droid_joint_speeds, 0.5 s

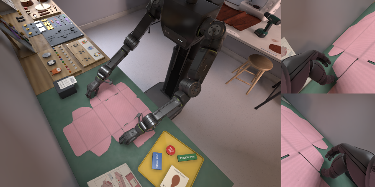R joints 39 9 -31 48 8 -22 20, 710 -146 800, 37 5 -93, 92 12 37, 32, tips 11 19 104, 20 63 105, 5 63 105, -8 34 56, -18 33 50. L joints 40 19 -32 43 43 -18 -9, 712 249 800, 37 -6 -93, -92 14 -37, 31, tips 10 -19 104, 20 -63 106, 5 -63 105, -8 -34 56, -18 -33 50. Torso joints 767. Base. Camera 807 465 1629, -38 -42 -83, -77 63 4

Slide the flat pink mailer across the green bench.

[-0.36, 0.26, 0.06, 0.62, 0.03, -0.19, 0.03, 0.51, 0.001, -0.006, 0.001, 0.000, 0.000, 0.000, 0.000, 0.000, 0.000, 0.000, 0.000, 0.000, 0.000, 0.000, 0.000, -0.44, -0.05, 0.31, 0.69, -0.64, -0.30, 0.39, 0.50, 0.003, 0.007, 0.000, 0.000, 0.000, 0.000, 0.000, 0.000, 0.000, 0.000, 0.000, 0.000, 0.000, 0.000, 0.000, 0.000, 0.000, 0.000, 0.000]
